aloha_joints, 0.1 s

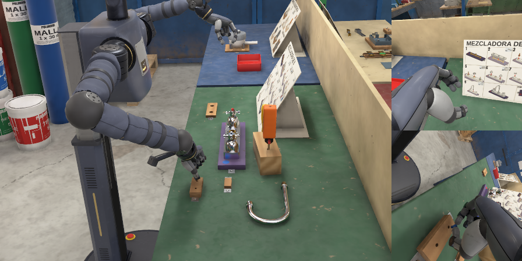R joints 84 89 -124 124 115 -33 -108, 326 -278 36, 36 10 -93, -27 96 0, 0, tips 18 34 107, 19 55 108, 7 43 70, -10 41 62, -21 39 56. L joints 106 114 -93 123 87 -57 49, 403 458 283, 24 -44 -87, -88 -48 0, 38, tips 15 -21 124, 23 -74 125, 6 -73 126, -10 -41 66, -21 -39 60. Torso joints 766. Base. Camera 498 -1589 838, -11 89 -43, 99 10 -6
[1.851, 1.993, -1.621, 2.152, 1.520, -1.001, 0.850, 0.39, 0.015, -0.021, 0.124, 0.023, -0.074, 0.125, 0.006, -0.073, 0.126, -0.010, -0.041, 0.066, -0.021, -0.039, 0.060, 1.474, 1.548, -2.159, 2.156, 2.011, -0.569, -1.886, 0.00, 0.018, 0.034, 0.107, 0.019, 0.055, 0.108, 0.007, 0.043, 0.070, -0.010, 0.041, 0.062, -0.021, 0.039, 0.056, 0.766, 0.000, 0.000, 0.000]

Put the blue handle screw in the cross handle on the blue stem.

[1.851, 1.993, -1.621, 2.152, 1.520, -1.001, 0.850, 0.39, 0.016, -0.021, 0.124, 0.023, -0.074, 0.125, 0.006, -0.073, 0.126, -0.010, -0.040, 0.065, -0.021, -0.039, 0.059, 1.486, 1.568, -2.141, 2.173, 1.999, -0.596, -1.860, 0.00, 0.018, 0.037, 0.105, 0.020, 0.052, 0.107, 0.007, 0.043, 0.071, -0.010, 0.041, 0.062, -0.021, 0.039, 0.056, 0.766, 0.000, 0.000, 0.000]
